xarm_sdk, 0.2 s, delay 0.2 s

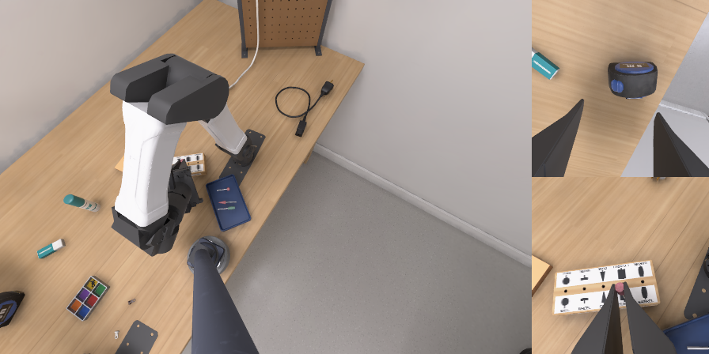R 174 -180 86, 41 -59 -70, -80 -60 3, 9. L 398 295 113, 0 1 -100, 1 100 1, 75. Camera -136 -51 619, 15 -33 -93, -91 -42 0
right.set_servo_cartesian([173.8, -180.1, 86.2, 177.1, -45.7, -51.0])
right.set_gripper_position(99)
left.set_servo_cartesian([398.1, 294.8, 113.3, 179.5, 0.0, 179.5])
left.set_gripper_position(850)

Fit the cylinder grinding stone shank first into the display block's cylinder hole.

right.set_servo_cartesian([181.4, -191.5, 82.6, 180.1, -51.7, -56.0])
right.set_gripper_position(55)
left.set_servo_cartesian([398.1, 294.6, 113.2, 179.5, -0.1, 179.5])
